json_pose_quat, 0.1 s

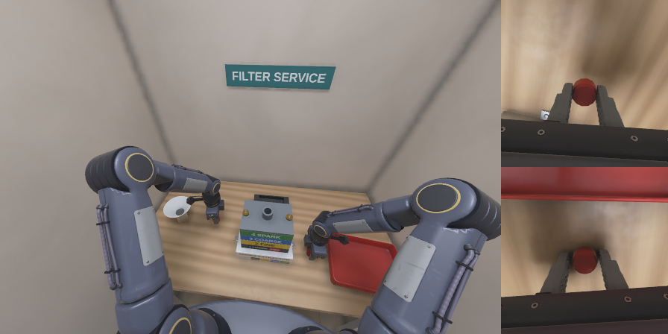R 396 -208 796, 0 -1 -100, -100 -1 0, 38. L 472 224 853, 0 0 -100, 98 19 0, 29. Base. Camera 57 11 1539, 75 10 -65, 13 -99 0
{"right": {"position": [0.396, -0.208, 0.796], "rotation": [0.004, 0.709, -0.705, 0.003], "gripper": 0.038}, "left": {"position": [0.472, 0.224, 0.853], "rotation": [0.002, -0.638, -0.770, -0.001], "gripper": 0.029}, "base": [0.000, 0.000, 0.000]}

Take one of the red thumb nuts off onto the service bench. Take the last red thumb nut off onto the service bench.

{"right": {"gripper": 0.042}, "left": {"position": [0.473, 0.225, 0.815], "rotation": [0.002, -0.700, -0.714, -0.001], "gripper": 0.024}}
